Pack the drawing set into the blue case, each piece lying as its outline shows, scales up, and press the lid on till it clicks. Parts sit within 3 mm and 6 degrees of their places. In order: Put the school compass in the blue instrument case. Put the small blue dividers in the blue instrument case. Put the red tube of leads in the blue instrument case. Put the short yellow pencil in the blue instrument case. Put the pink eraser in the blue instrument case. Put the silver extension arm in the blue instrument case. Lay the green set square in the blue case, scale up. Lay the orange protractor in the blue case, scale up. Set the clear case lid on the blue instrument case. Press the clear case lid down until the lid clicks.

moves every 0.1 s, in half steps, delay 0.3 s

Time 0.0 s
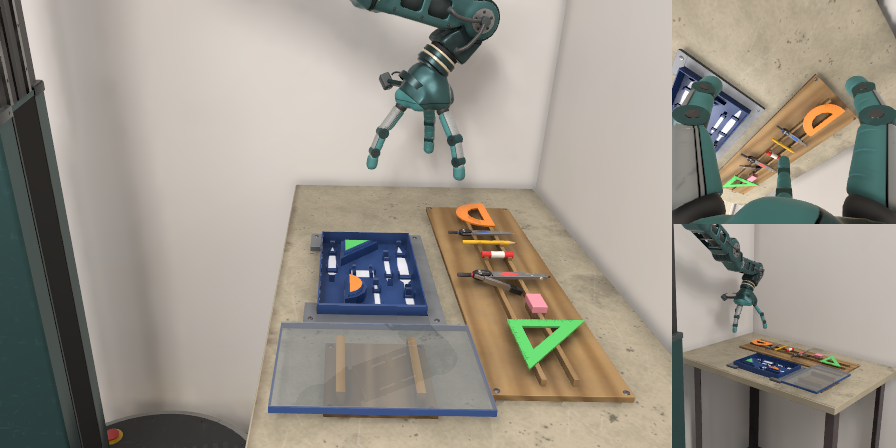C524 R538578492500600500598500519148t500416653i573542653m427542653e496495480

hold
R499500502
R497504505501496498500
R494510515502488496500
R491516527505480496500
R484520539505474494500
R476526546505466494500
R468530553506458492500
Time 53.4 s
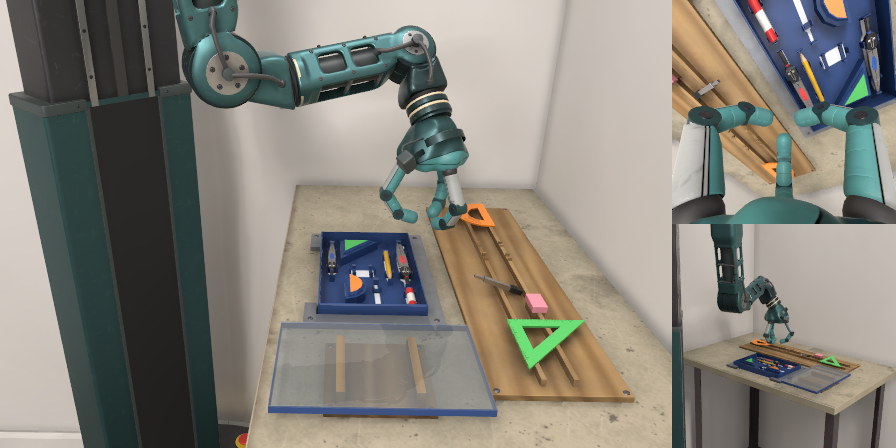C524 R536588447502600500458501591034t500474637i522512636m478512637e465532441

R530490473512588477500
R531488471516588474500
R531488471522588471500
R531486471526586468500
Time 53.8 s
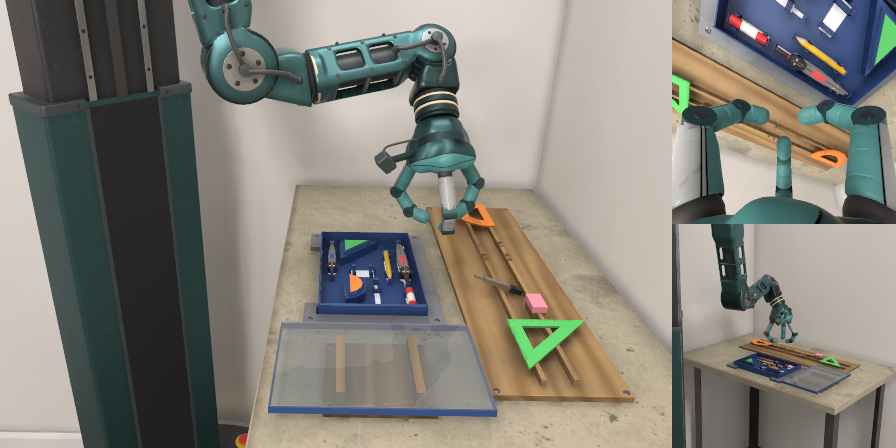C524 R542586442517599501515497599037t500473637i523513636m477513637e471530442

R527484474528584467500
R528486476533582468500
R525490479539582473500
R524492481543582482500
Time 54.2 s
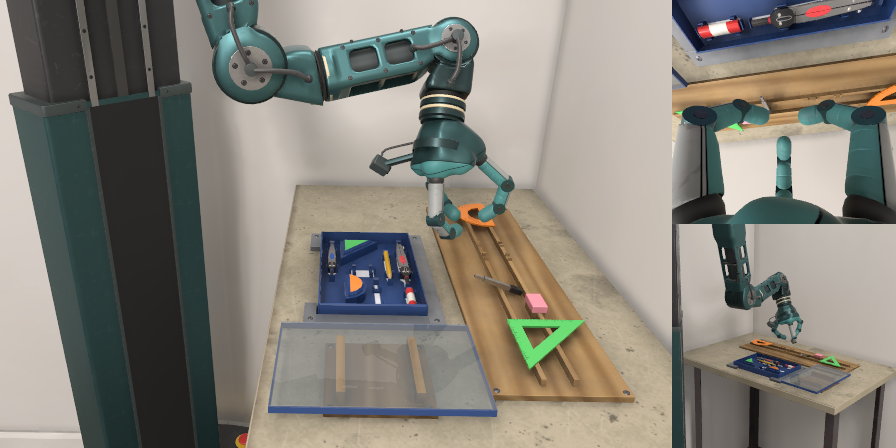C524 R549583436539592500568471568037t500473637i523513636m477514637e473530439

R521496482546582490500
R520500483547582497500
R516504482547582504500
R516504482545580513500
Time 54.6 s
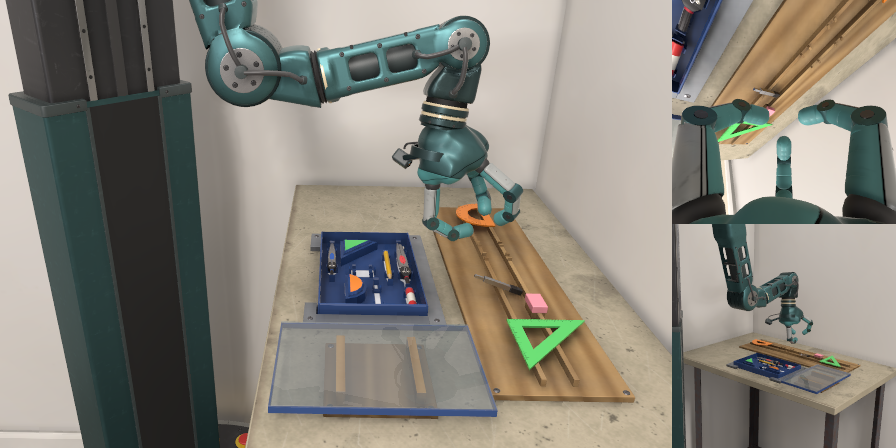C524 R555581432552585498585448505037t500473637i523513636m477514637e474530436

R516506483543582518500
R516510483540582523500
R515512481537584524500
R517510480532586526500
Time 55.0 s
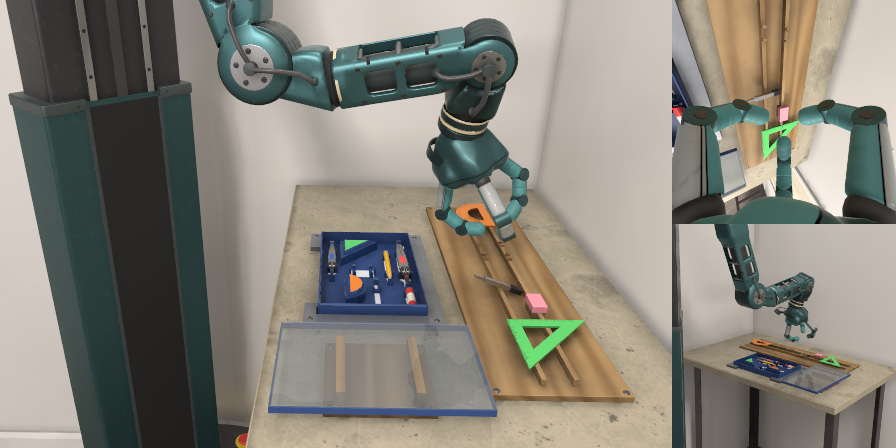C524 R558583428544590497571463440037t500473637i523513636m477514637e480528431

R517510480527586526500
R517510480525588522500
R516510479521590520500
R516508479518592518500
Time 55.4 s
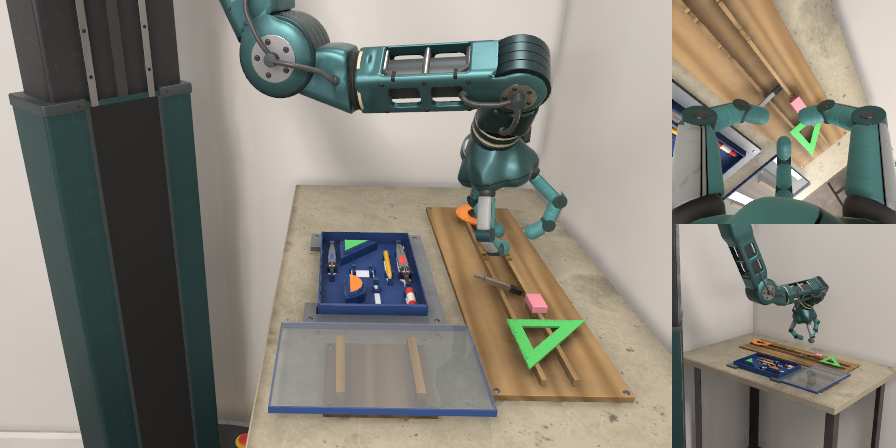C524 R561585424525597498523492403037t500473637i523513636m477514637e488524426

R518510478511592517500
R518514478508592515500
R519524481507588513500
R516540483503576511500
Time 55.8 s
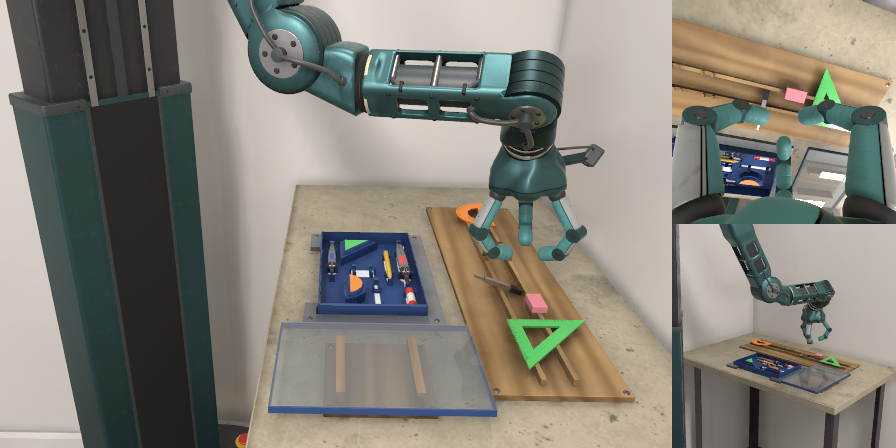C524 R565587419509600500456504410037t500473637i523513636m477514637e489523424

R511544488501554507500
R505538494499528502500
R501524498500510500500
R500510500
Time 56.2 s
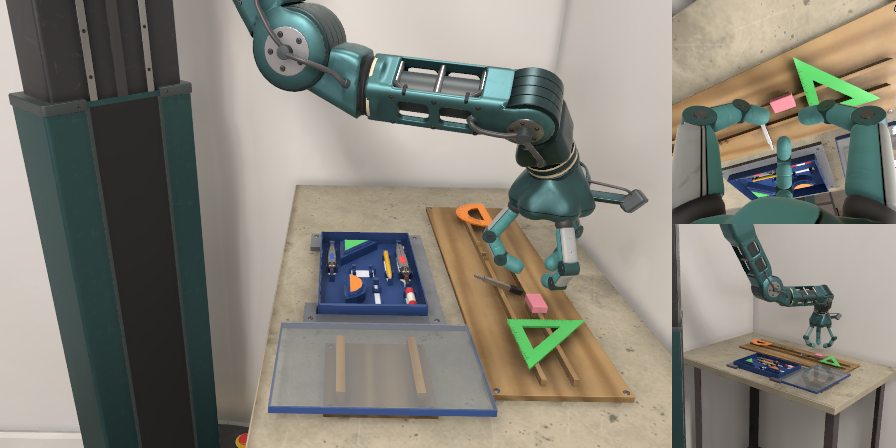C524 R568595416500600501415500447037t500473637i523513636m477514637e491522425

R500502500498500499500
hold
hold
R501510498
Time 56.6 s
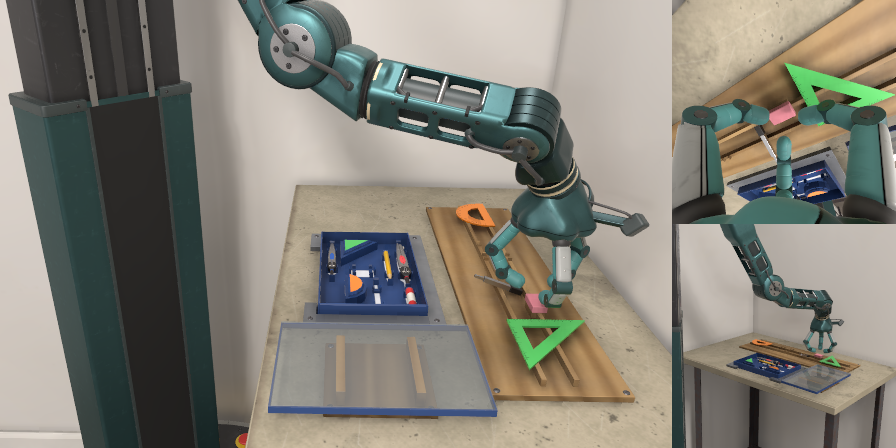C524 R568598415500600500413500451037t500473637i523513636m477514637e492522425

R502520496
R502522496
R501520498
R500516500
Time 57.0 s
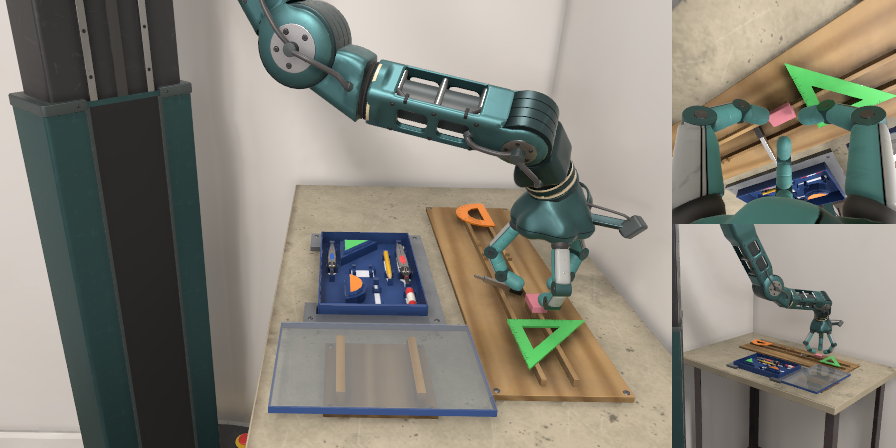C524 R568600415500600500413500451037t500473637i523513636m477514637e493522424

R500510500
R499506502
hold
R500500500
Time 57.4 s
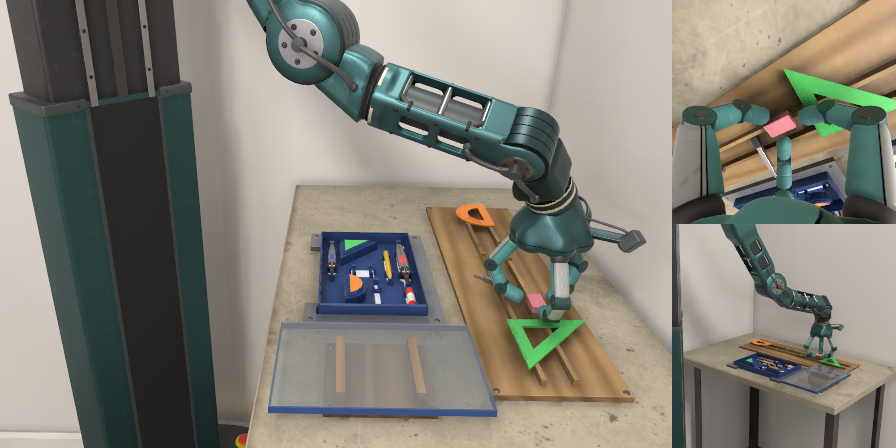C524 R568604415500600500413500451037t500473637i523513636m477514637e494521424

hold
Rt500504500i498499500m503498500
Rt500506500i496498500m505497500
hold
Rt500504500i496498500m505497500
Rt500503500i496498500m505497500
